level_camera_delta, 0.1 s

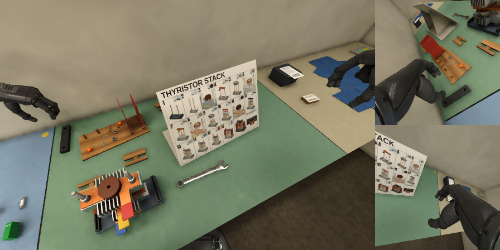R 404 246 302, 0 100 0, 0 0 100, 62, tips 15 8 124, 23 85 125, 6 85 126, -10 41 66, -21 39 59. L -514 396 347, 0 100 0, -95 0 -31, 46, tips 15 -16 124, 24 -76 125, 6 -79 125, -10 -41 66, -21 -39 59. Base. Head 0 48. Camera 563, 0 79 62, 100 0 0

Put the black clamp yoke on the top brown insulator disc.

R500500500500500500501t500500500i500500500r500500499l500500499 L477551509500492500495t500498500i500500500m500502500r500500500l501500500 B500500500 E501500
